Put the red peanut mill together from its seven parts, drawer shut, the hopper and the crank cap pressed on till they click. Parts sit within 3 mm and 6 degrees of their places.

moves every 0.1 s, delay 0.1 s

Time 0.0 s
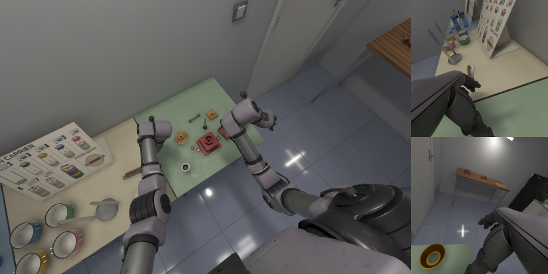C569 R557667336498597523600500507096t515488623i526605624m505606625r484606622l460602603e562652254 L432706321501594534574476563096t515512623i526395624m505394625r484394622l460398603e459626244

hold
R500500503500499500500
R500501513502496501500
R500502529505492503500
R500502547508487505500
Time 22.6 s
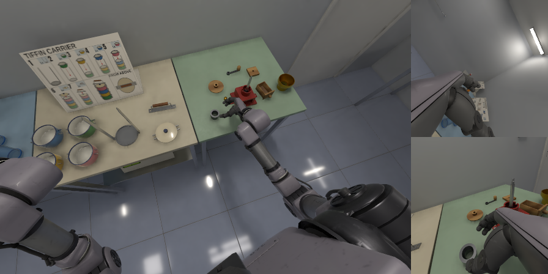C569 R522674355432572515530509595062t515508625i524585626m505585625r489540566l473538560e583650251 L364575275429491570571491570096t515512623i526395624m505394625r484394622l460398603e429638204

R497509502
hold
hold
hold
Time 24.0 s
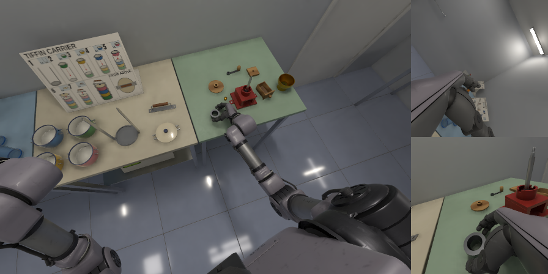C569 R514688357432572514529509595062t515508625i524585626m505585625r489540566l473538560e572652251 L364575274429491570571491570096t515512623i526395624m505394625r484394622l460398603e429638204

Rt501509500i499493500
Rt502511500i499494501
Ri499491500
Rt500498500i499491499
Rt501504500i499491499
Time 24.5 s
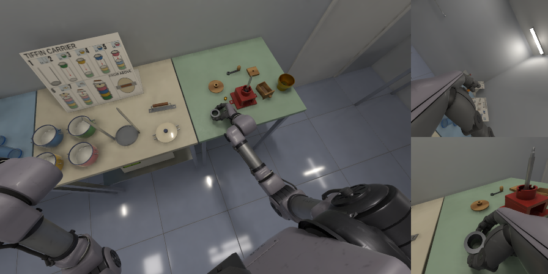C569 R514688357432572514529509595050t516517625i523578626m505585625r489540566l473538560e572652251 L364575274429491570571491570096t515512623i526395624m505394625r484394622l460398603e429638204

Rt501507500i499491499
Ri499491499
hold
Rt501507499
hold
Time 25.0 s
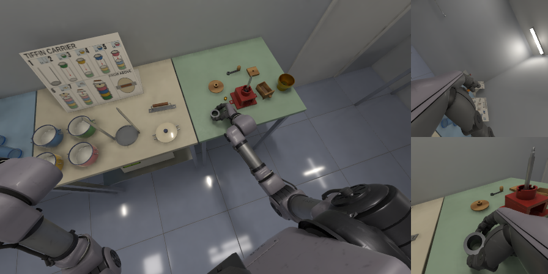C569 R514688357432572514529509595050t516515625i523574626m505585625r489540566l473538560e572652251 L364575275429491570571491570096t515512623i526395624m505394625r484394622l460398603e429638204

hold
R501484500
R503466502500502500500
R508452506500508500500
R513448508500513500500
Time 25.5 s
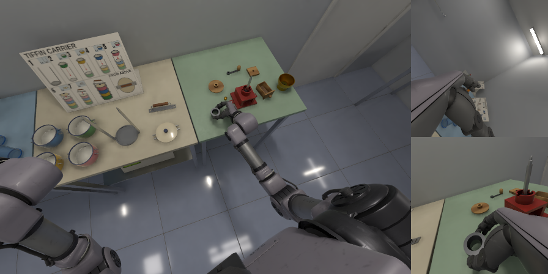C569 R515681357432572515530509595050t516515625i523574626m505585625r489540566l473538560e573652251 L364575274429491570571491570096t515512623i526395624m505394625r484394622l460398603e429638204

R516446510500516500500
R519446512500518500500
R521449515500521500500
R524452516500524500500
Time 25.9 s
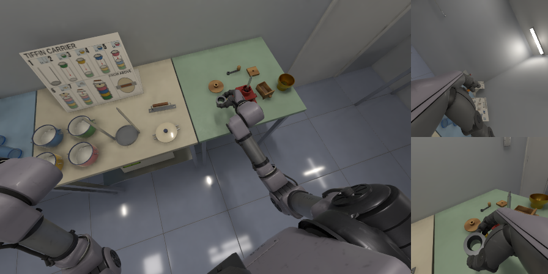C569 R521660361436572529549509587050t516515625i523574626m505585625r489540566l473538560e572651255 L364575274429491570571491570096t515512623i526395624m505394625r484394622l460398603e429638204

R525462517500526500500
R526472517500527500500
R526480518500527500500
R526486518500527500500
